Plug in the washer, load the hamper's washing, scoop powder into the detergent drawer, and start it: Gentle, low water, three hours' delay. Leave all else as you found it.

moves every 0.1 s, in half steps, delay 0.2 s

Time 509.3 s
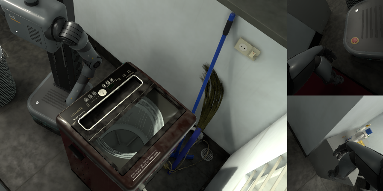C559 R306800432492598517470514406052t517513623i527581625m506581624r484581621e276771525 L450967458536593505588464533062t517492624i527414625m506413624r484413621e475840509

B466498564
B463498568
B461497572
B460497577
B458497579
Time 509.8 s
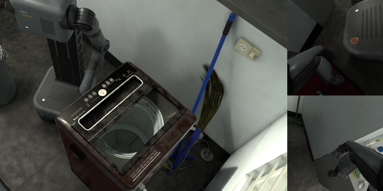C559 R337800428488598515493514401052t517513623i527581625m506581624r484581621e287771511 L471967487534593513578464552062t517492624i527414625m506413624r484413621e483840544

B457497580
B456496583
R500498502 L500498502 B455496585
B454496584
B455496583
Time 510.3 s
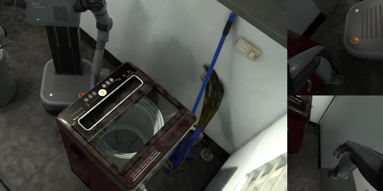C559 R377800434484598510523514404052t517513623i527581625m506581624r484581621e305771498 L487967531528593523558464573062t517492624i527414625m506413624r484413621e482840589

R498500500 L500500500 B455496582
B456496581
B457496579
B459496577
B461497572
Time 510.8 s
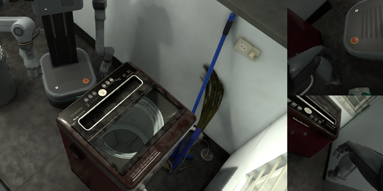C559 R415800453482598505552514416052t517513623i527581625m506581624r484581621e326771491 L489967579520593530533464588062t517492624i527414625m506413624r484413621e466840633

B463497568
B465497565
B467497561
B470498554
R498500498 L500500498 B473498547
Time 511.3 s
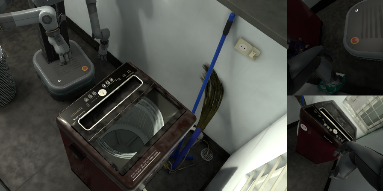C559 R441800478481598500573514433052t517513623i527581625m506581624r484581621e345771490 L479967619511593535508464593062t517492624i527414625m506413624r484413621e443840664

B477498542
B480498535
B484499528
B487499522
R500500498 B491499516
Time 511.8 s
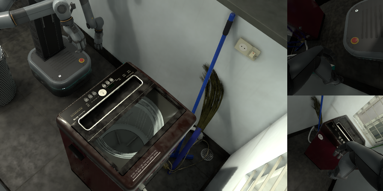C559 R453800496482598497583514446052t517513623i527581625m506581624r484581621e355771492 L467967642505593536492464593062t517492624i527414625m506413624r484413621e425840679

R497502496500502500500 L500500498 B495499510
hold
hold
R502500500
hold
